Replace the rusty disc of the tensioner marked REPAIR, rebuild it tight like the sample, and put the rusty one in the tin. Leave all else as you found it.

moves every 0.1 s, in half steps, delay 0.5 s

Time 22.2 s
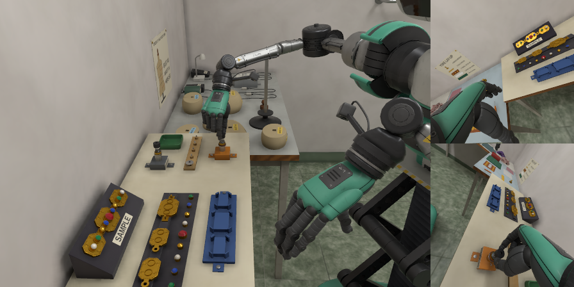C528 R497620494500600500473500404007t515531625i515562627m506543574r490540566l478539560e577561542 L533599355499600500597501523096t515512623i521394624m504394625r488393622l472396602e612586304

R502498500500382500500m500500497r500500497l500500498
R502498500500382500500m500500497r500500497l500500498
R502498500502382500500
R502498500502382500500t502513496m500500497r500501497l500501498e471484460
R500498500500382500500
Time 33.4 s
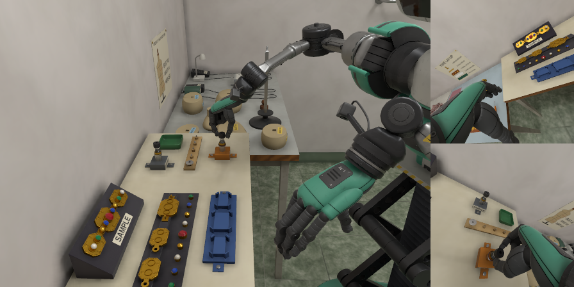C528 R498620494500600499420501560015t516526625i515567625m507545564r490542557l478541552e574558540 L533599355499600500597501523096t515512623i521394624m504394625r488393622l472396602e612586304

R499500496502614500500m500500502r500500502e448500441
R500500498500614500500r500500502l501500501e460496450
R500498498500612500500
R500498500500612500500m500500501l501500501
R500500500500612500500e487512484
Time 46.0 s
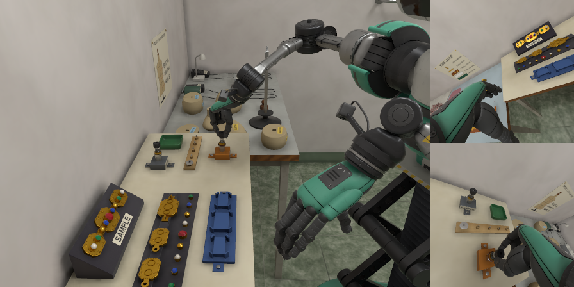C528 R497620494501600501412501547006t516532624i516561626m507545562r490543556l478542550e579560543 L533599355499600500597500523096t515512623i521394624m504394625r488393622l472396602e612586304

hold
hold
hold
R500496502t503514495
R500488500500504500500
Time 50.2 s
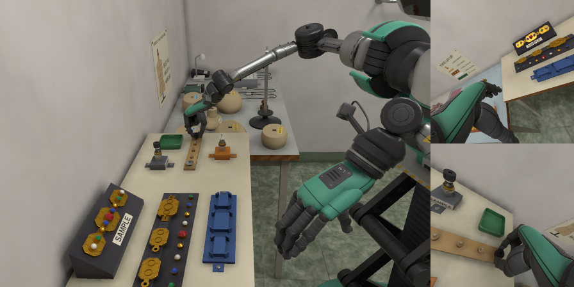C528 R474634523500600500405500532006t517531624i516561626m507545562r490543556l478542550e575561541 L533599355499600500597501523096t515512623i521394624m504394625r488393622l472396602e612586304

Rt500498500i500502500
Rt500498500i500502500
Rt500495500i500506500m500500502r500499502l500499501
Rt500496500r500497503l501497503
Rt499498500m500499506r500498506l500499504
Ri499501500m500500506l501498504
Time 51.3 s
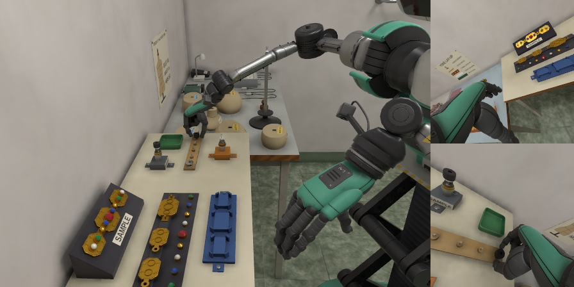C528 R474634523500600500405500533016t516525624i516568626m507544566r490540560l478540554e575561541 L533599355499600500597500523096t515512623i521394624m504394625r488393622l472396602e612586304

R510444486m500500502r500500502
R520428473
R537424456m500500502
R551432437
R561454423
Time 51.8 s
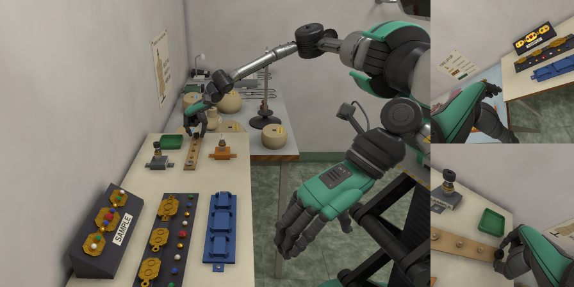C528 R474632524500600500405500533016t516525624i515569626m507544572r490540564l479539559e576561542 L533599355499600500597500523096t515512623i521394624m504394625r488393622l472396602e612586304

R564478417
R564494419
R559500426
R546500444
R530504461
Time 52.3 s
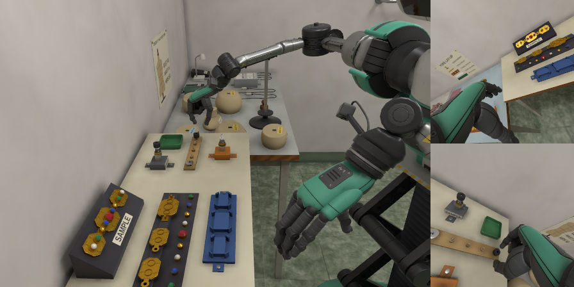C528 R482616513500600500405499533016t516525624i515568626m507544574r490540566l479539559e583561545 L533599355499600500597500523096t515512623i521394624m504394625r488393622l472396602e612586304

R515518479
R507534493
R502540500
R500534502
R500522500
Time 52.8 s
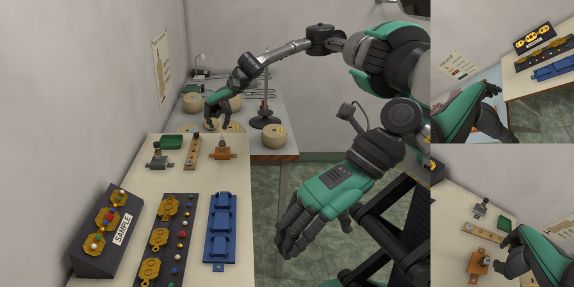C528 R496614496500600501405500533016t516525624i515568626m507544574r490540566l479539559e584561545 L533599355499600500597500523096t515512623i521394624m504394625r488393622l472396602e612586304

hold
hold
hold
R500500500t499504500i500493500
R500502500
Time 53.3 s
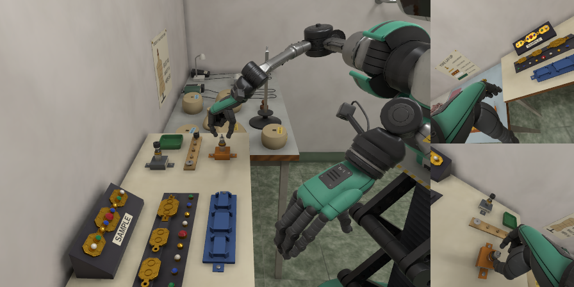C528 R497622494500600500405500533016t516525624i515568626m507544574r490540566l479539559e583562545 L533599355499600500597500523096t515512623i521394624m504394625r488393622l472396602e612586304

Rt500504500i501493499
Rt500504500i501493499
Ri501494500
Rt500503500i500500501
Rt500501500i500498499
Rt501505498i501494497m500499498r500501498l500501499
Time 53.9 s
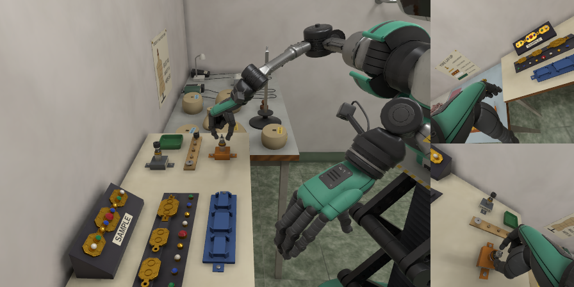C528 R497623494500600500405500532010t515529624i515563626m507544574r490540566l479539559e583562545 L533599355499600500597500523096t515512623i521394624m504394625r488393622l472396602e612586304

Rm500500497r500500497l501500497
Rt500506498i501493498
Rm500500497r500500497l500500497
Rt501505499m500500497r500500497
Rm500500497l500501498
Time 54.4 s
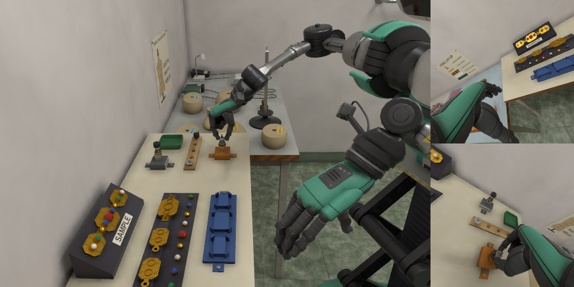C528 R497623494500600500405500532006t515531624i516560626m507544574r490540566l479539559e583562545 L533599355499600500597501523096t515512623i521394624m504394625r488393622l472396602e612586304

Rm500500497r499501498
hold
hold
R500498500
R498496500
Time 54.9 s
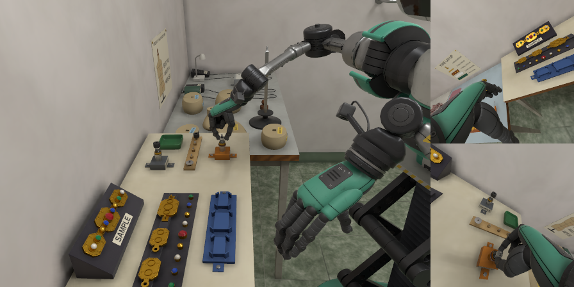C528 R497623494500600500405500532004t515532624i516559625m507544569r491540561l479539555e583562545 L533599355499600500597500523096t515512623i521394624m504394625r488393622l472396602e612586304

R498484500
R500472500
R500464500
R498464502
R489474508
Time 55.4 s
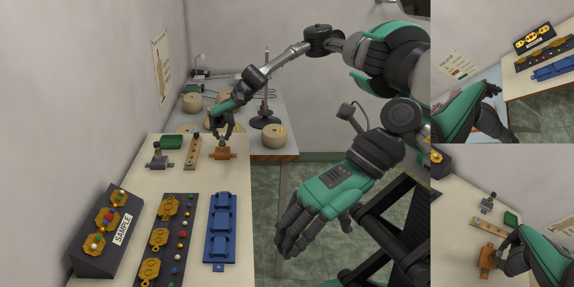C528 R497623494500600500405500532004t515532624i516558625m507544567r490541560l479540554e583562545 L533599355499600500597500523096t515512623i521394624m504394625r488393622l472396602e612586304

R480488515
R464500528
R449504538
R439520546
R433538549
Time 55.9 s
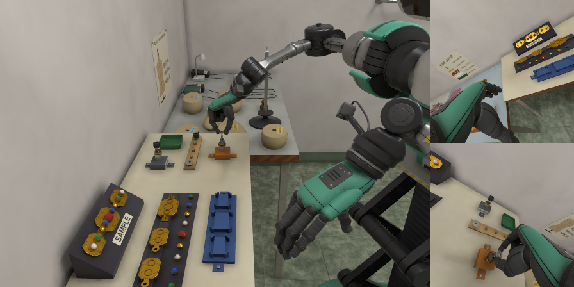C528 R497616494500600500405500532004t515532624i516558625m507544567r490541560l479540554e583561545 L533599355499600500597501523096t515512623i521394624m504394625r488393622l472396602e612586304

R435558551
R442566546
R457562535
R469548523
R484526513
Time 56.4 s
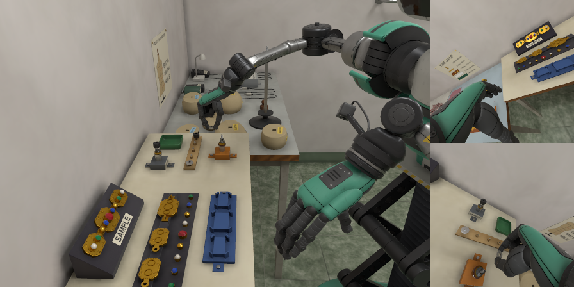C528 R485618503501600500405501532004t515532624i516558625m507544567r490541560l479540554e578561543 L533599355499600500597501523096t515512623i521394624m504394625r488393622l472396602e612586304

hold
hold
hold
hold
R500502498
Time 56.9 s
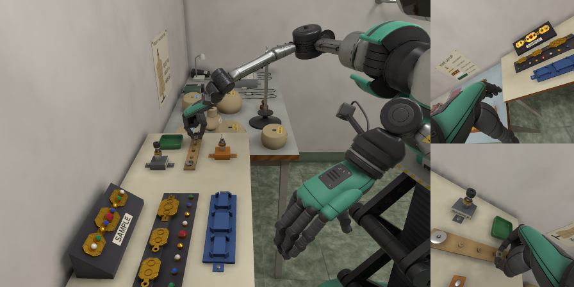C528 R473631512501600500405501532004t515532624i516558625m507544567r490541560l479540554e572562539 L533599355499600500597501523096t515512623i521394624m504394625r488393622l472396602e612586304

R500506498
R500508498
R500508500
R500508500
R500508500
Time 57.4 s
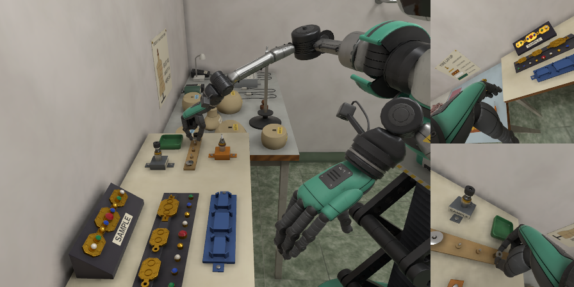C528 R473632512500600500405500533004t515532624i516558625m507544567r490541560l479540554e572562539 L533599355499600500597500523096t515512623i521394624m504394625r488393622l472396602e612586304

R500508500
R500506500
hold
hold
hold
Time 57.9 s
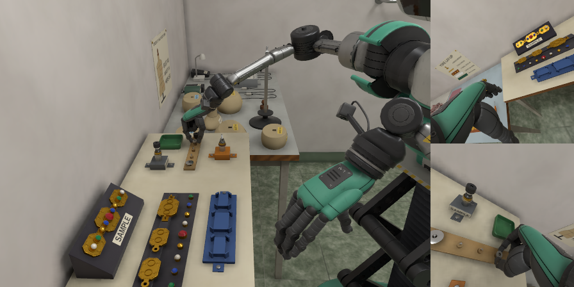C528 R473634512500600500405500533004t515532624i516558625m507544567r490541560l479540554e571562539 L533599355499600500597500523096t515512623i521394624m504394625r488393622l472396602e612586304

Rt500503499i500497499
Rt500499500i500499500
Ri500501500
Rt500499500i500502500
Rt501498500i500503500
Rt500497500i499503500
Rt500495500i499507500m500500502r500500502l500500502
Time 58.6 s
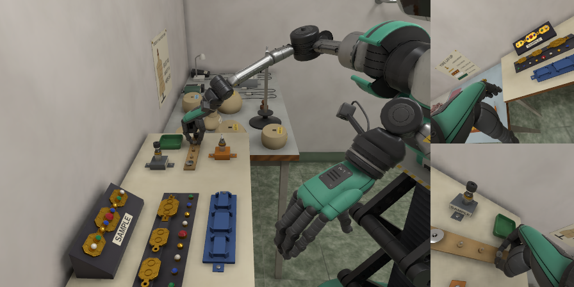C528 R473635512500600500405500532005t515531624i516558625m507544567r490541560l479540554e571562539 L533599355499600500597500523096t515512623i521394624m504394625r488393622l472396602e612586304

Rt500498500m500501503r500499504l500499502
Ri500505500m499501504r500499505l501498503
Rm499500502r500499503l501499503
Rm500500502r500500502
Rm500500502r500500502
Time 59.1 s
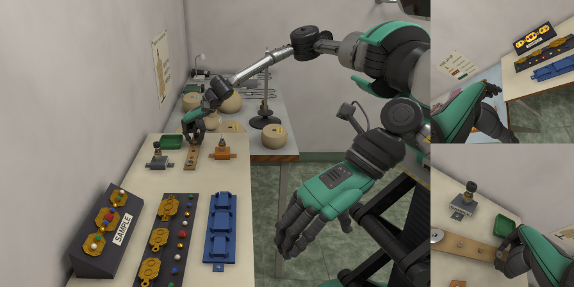C528 R473635512500600500405500533010t515528624i515562625m507544567r490541560l479540554e571562539 L533599355499600500597500523096t515512623i521394624m504394625r488393622l472396602e612586304

R502490500l500501501
R504474497
R513452492m500499501l500500501
R525434482
R540424471m500499501
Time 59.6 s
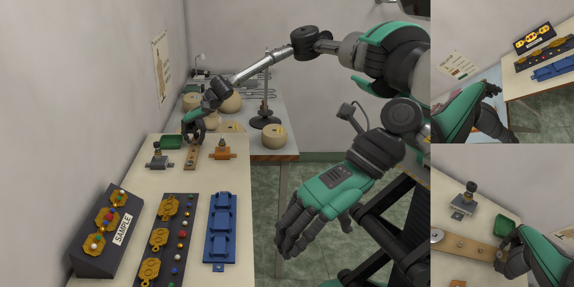C528 R473635512500600500405500533015t515526624i515568625m506545572r490540565l479539559e571562539 L533599355499600500597500523096t515512623i521394624m504394625r488393622l472396602e612586304

R551424462m500500501
R558438456
R561462454
R561484454
R558496456
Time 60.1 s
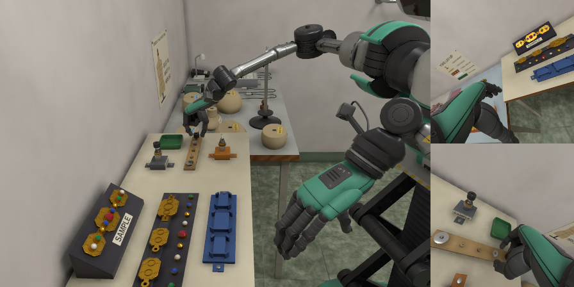C528 R478623509500600500405500533014t515526624i515568625m506544573r490540566l479539560e576561542 L533599355499600500597500523096t515512623i521394624m504394625r488393622l472396602e612586304

R547502464
R534506474
R520518485
R509536494
R504548499
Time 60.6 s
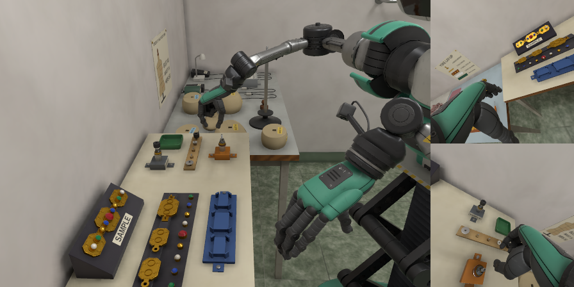C528 R492614498500600500405499532014t515526624i515568625m506544574r490540566l479539560e582561544 L533599355499600500597500523096t515512623i521394624m504394625r488393622l472396602e612586304

R500546500
R500532500
hold
hold
hold
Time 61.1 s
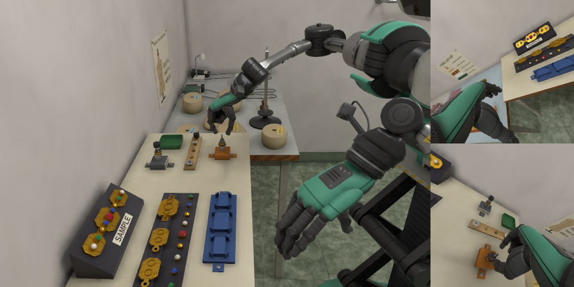C528 R497620494500600500405500532014t515526624i515568625m506544574r490540566l479539560e583562545 L533599355499600500597500523096t515512623i521394624m504394625r488393622l472396602e612586304

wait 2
R500502500t500504500i500495500
R500504500
Ri500495500
Rt500503500i500495500
Rt500503500i500495500
Ri501495500
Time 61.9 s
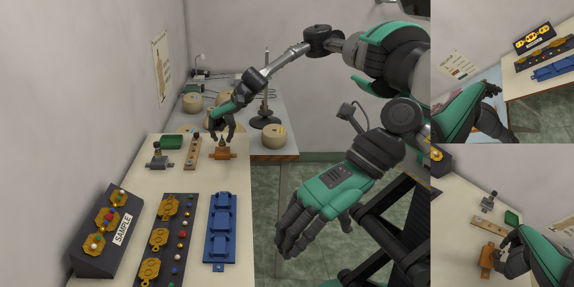C528 R497625494500600500405500532014t515526624i515568625m506544574r490540566l479539560e582562545 L533599355499600500597500523096t515512623i521394624m504394625r488393622l472396602e612586304

Rt500499500i500498499
Rt500504499i501494498m500500499r500501499l500500499
Rt501509498i502490497m500500497r500500497l501500497
Rt501509497
Rt501509497i501490497m500500497r500500497l501501497
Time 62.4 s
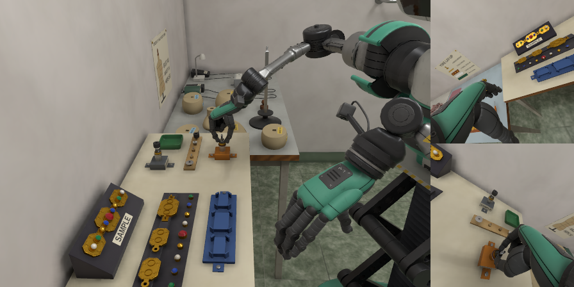C528 R497625494500600500405500533006t515531624i515561626m506544574r490540566l479539560e582562544 L533599355499600500597500523096t515512623i521394624m504394625r488393622l472396602e612586304

Rm500500497r500500497l501500497
Rm500500497r500500497
Rm500500497r500500497l500500498
R500498500
R498490500m500500497r500501497l500501498
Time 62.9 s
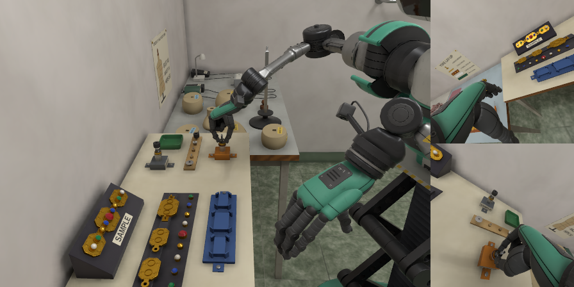C528 R497625494500600500405500533004t515532624i516559626m506544571r490540564l479539557e582562544 L533599355499600500597500523096t515512623i521394624m504394625r488393622l472396602e612586304

R498476500
R500460502
R500446500m500500497r500501498l500501499
R494448501
R485460504
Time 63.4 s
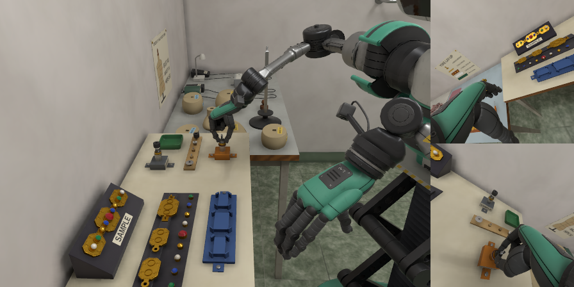C528 R497625494500600500405500532004t516533623i516559625m507544567r490540559l479540554e582562544 L533599355499600500597500523096t515512623i521394624m504394625r488393622l472396602e612586304

R471480509m500501499r499501499l500501499
R456494513
R442512515
R434534519
R432554519
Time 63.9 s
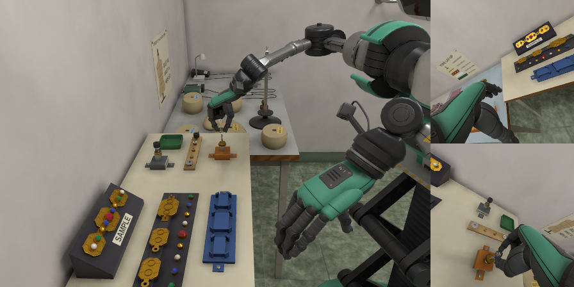C528 R496614495500600500405500533004t516532623i516559625m507544563r490541557l478541552e583561545 L533599355499600500597501523096t515512623i521394624m504394625r488393622l472396602e612586304

R434570519
R446568515
R461558510
R479536505
R490516504
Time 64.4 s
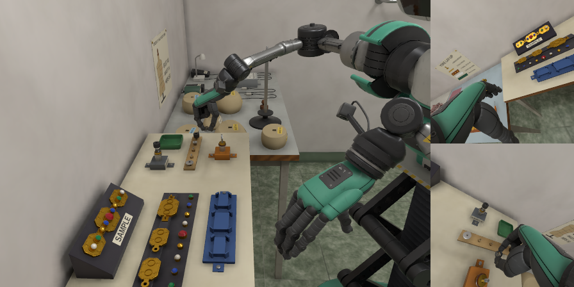C528 R482619498501600500405501532005t516532623i516559625m507545563r490542556l478542551e574561541 L533599355499600500597501523096t515512623i521394624m504394625r488393622l472396602e612586304

hold
hold
R502500500
hold
R500502498
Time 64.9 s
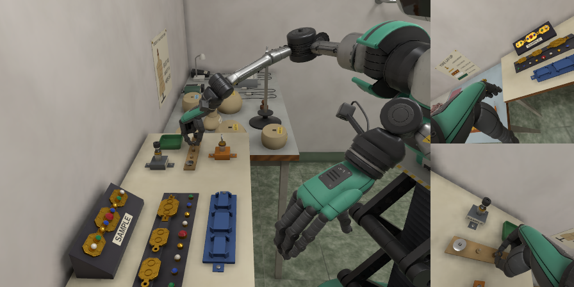C528 R473631501501600500405501533005t516532623i516559625m507545563r490542556l478542551e567563537 L533599355499600500597501523096t515512623i521394624m504394625r488393622l472396602e612586304

R498502498
R500506498
R500508500
R500510500
R500510500
R502510500
R502508500
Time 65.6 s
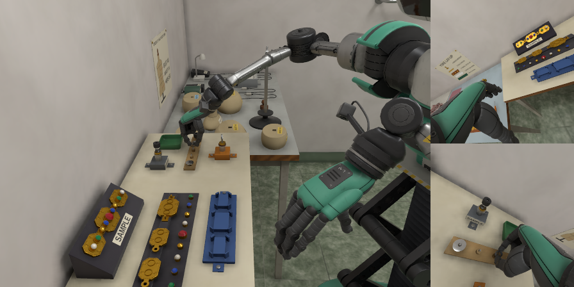C528 R472631501500600500405500532005t516532623i516559625m507545563r490542556l478542551e567563537 L533599355499600500597500523096t515512623i521394624m504394625r488393622l472396602e612586304

R500506500
hold
hold
hold
Rt500504499i501495498r500501500
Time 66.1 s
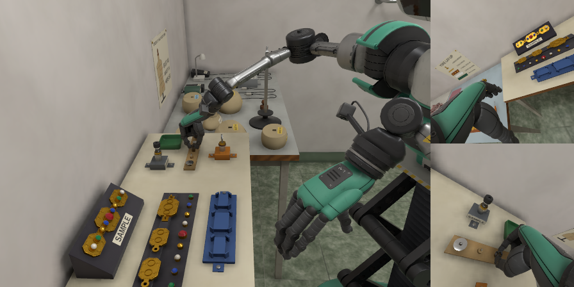C528 R472634501500600500405500533005t516532623i516559625m507545563r490542556l478542551e567564536 L533599355499600500597500523096t515512623i521394624m504394625r488393622l472396602e612586304

Rt500499500i500499500r500500499
Ri500501500r500499500
Rt500499500i500502500r500499500
Rt500498500i500502500
Rt500497500i499503500r500501500
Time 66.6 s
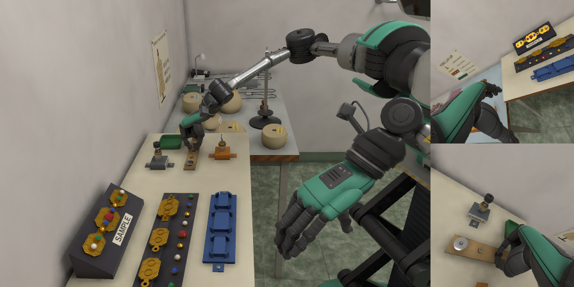C528 R472634501500600500405500532005t516532623i516559625m507545563r490542556l478542551e567564536 L533599355499600500597501523096t515512623i521394624m504394625r488393622l472396602e612586304

R500498500t500493500i499508500m500498503r500499502l500499503
Rt500495501m500499503r500499506
Rt500497501m500499507r500499505l501498506
Ri500502500
Rr500501504l500500503
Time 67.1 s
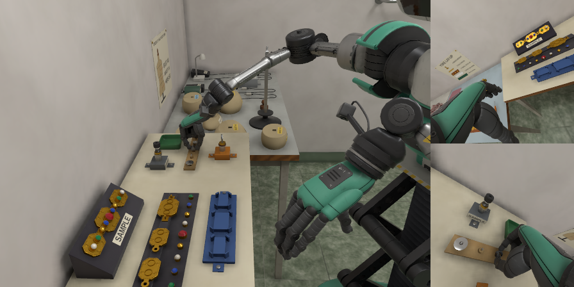C528 R472634501500600500405500532009t515530624i516561626m507545563r490541556l478542551e567564536 L533599355499600500597500523096t515512623i521394624m504394625r488393622l472396602e612586304

Rm500500502l500500502
R500490500m499500502r500500502l500500502
R500476500r500500502e505488503
R506454499m500500502
R515432496m500500502r500499501l501499501
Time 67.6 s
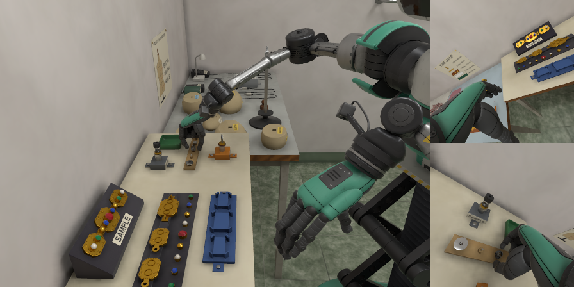C528 R472634501500600500405500532017t515524625i515569626m507544570r490540562l479540557e567564536 L533599355499600500597500523096t515512623i521394624m504394625r488393622l472396602e612586304

R531422491m500500502
R547422488m500500502
R560438484
R568460483
R570482481
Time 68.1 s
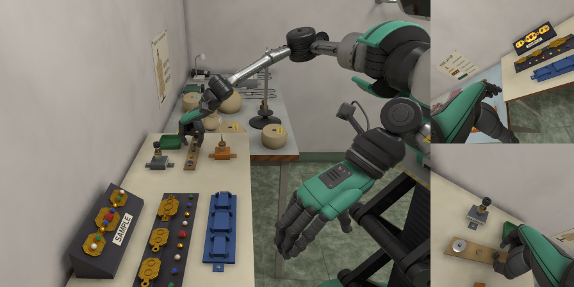C528 R473628501500600500405500533017t515524625i515570626m506543572r490541566l478540559e569562538 L533599355499600500597500523096t515512623i521394624m504394625r488393622l472396602e612586304

R568494481
R556506485
R541518489
R525536494
R512552496
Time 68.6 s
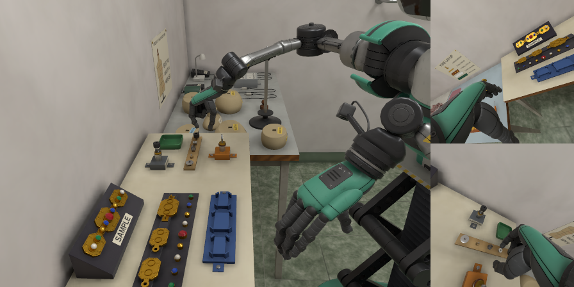C528 R486613497500600500405500533017t515524625i515570626m506543574r490540566l479539560e578561543 L533599355499600500597500523096t515512623i521394624m504394625r488393622l472396602e612586304

R504558499
R500552500
R500534500
R500514500
hold
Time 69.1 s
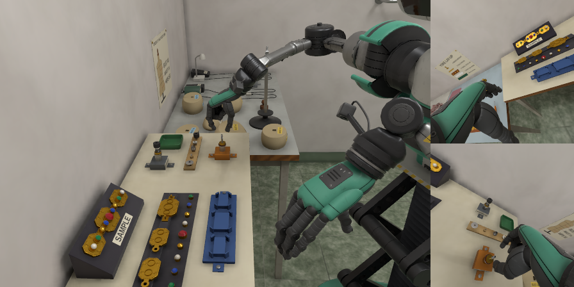C528 R497617494500600500405500533017t515524625i515570626m506543574r490540566l479539560e583562545 L533599355499600500597500523096t515512623i521394624m504394625r488393622l472396602e612586304

hold
R500502500t500504500i500496500
Rt500506500i500494500
R500504500t500506500i500494500
Rt500505500i501494500
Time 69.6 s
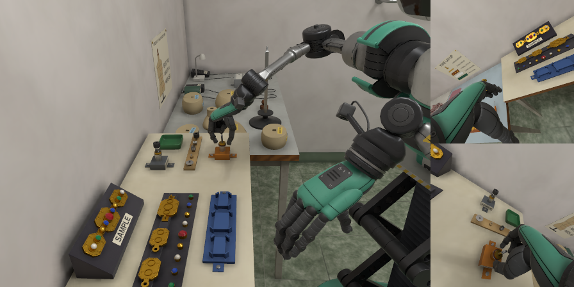C528 R497626494500600500405500533017t515524625i515570626m506543574r490540566l479539560e582562544 L533599355499600500597501523096t515512623i521394624m504394625r488393622l472396602e612586304

R500500500t500502500i501494500
Rt500504499i500495499m500500499l500500499
Rt500506498i500494498m500500497r500500497l500500498
Rt501507498l500500497
Rt501509498i501492498m500500497r500500497
Rm500500497r500500497l501501497
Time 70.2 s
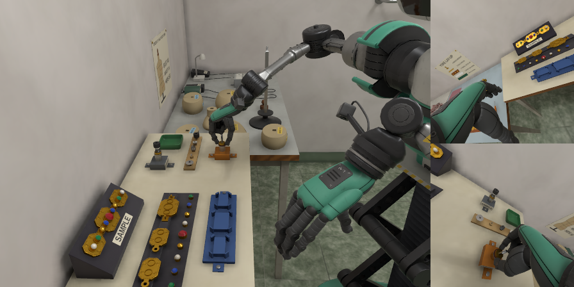C528 R497627494500600500405500532009t515530625i515564626m506543574r490540566l479539560e582562544 L533599355499600500597501523096t515512623i521394624m504394625r488393622l472396602e612586304

Rm500500497
hold
Rm500500497r500501498l500501499
hold
R500500500
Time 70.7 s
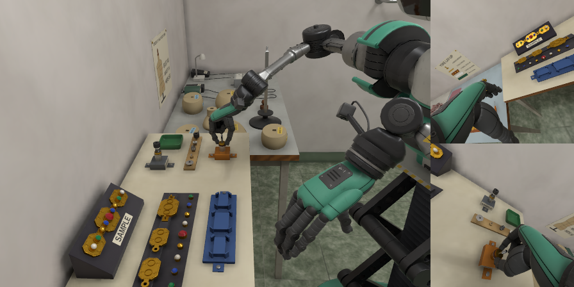C528 R497627494500600500405500532007t515531624i515562626m507543571r490540563l479539557e582562544 L533599355499600500597500523096t515512623i521394624m504394625r488393622l472396602e612586304

R500490500
R500476500
R500458500t500506498i501493498r500501499l500500499
R500444500t500506499r500501500
R500440500m500500501l500500501
R496450499i501494499
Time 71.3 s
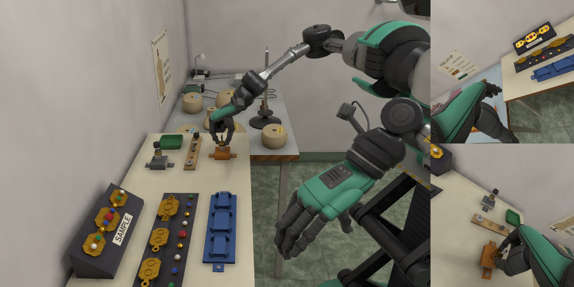C528 R497627494500600500405500532007t515531625i515562626m507544567r490541560l479540554e582562544 L533599355499600500597501523096t515512623i521394624m504394625r488393622l472396602e612586304

R481470497r500500501
R462490492
R444512489
R429536487e439498471
R423556486e436498466
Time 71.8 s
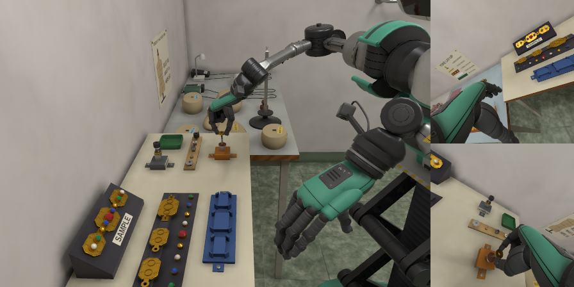C528 R497615494500600500405500532007t515531625i515562626m507544567r490542560l478540554e583561545 L533599355499600500597501523096t515512623i521394624m504394625r488393622l472396602e612586304

R425570486e435504460
R437570488e443508462
R452558491
R471536495
R487516496t501507498i501492497l500500499
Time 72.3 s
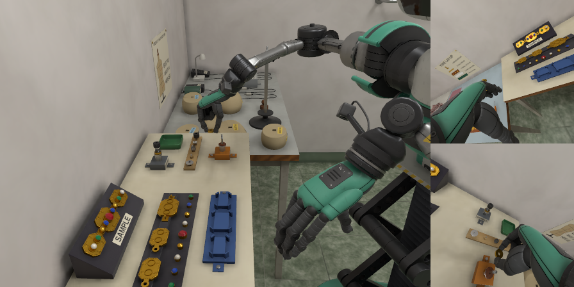C528 R485617492501600500405501532007t515531625i515563626m507544567r490541560l478540555e571561539 L533599355499600500597501523096t515512623i521394624m504394625r488393622l472396602e612586304

R498504500t501506498r500500499
Ri501494498
Rl501500500
Rr500500501
R498500500t500506499
